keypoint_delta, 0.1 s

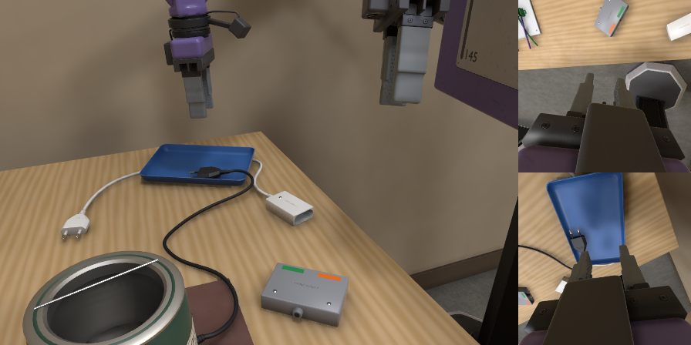R -109 227 728, 5 100 -1, 11 0 99, 44. L 148 130 443, -10 93 -36, 0 36 93, 34. Camera 344, -1 45 90, 100 3 0

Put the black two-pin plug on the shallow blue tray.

R503490506501500500501499500 L500500500
